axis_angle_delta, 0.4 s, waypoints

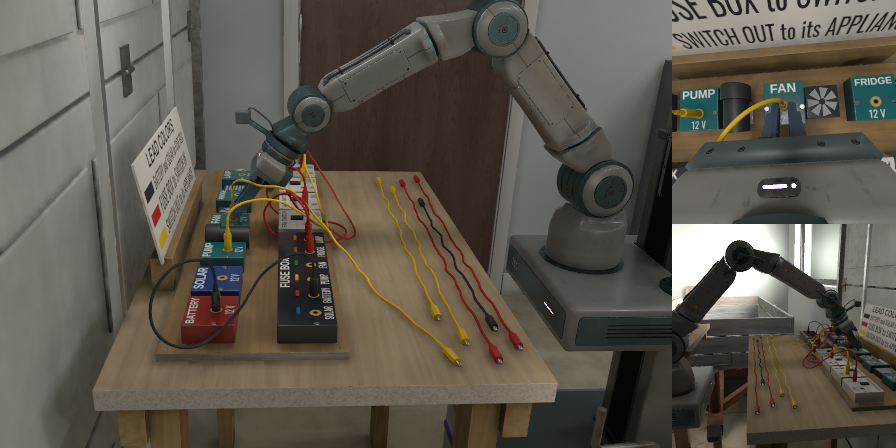R 753 54 843, 57 0 -82, 1 -100 0, 11. Base. Camera 672 1223 1266, -8 -93 -36, -100 7 3

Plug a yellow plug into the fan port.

position: -0.1 0.0 0.3; rotation: -0.22 0.95 0.24 0.2; gripper: 2.2
base: 0.0 0.0 0.0
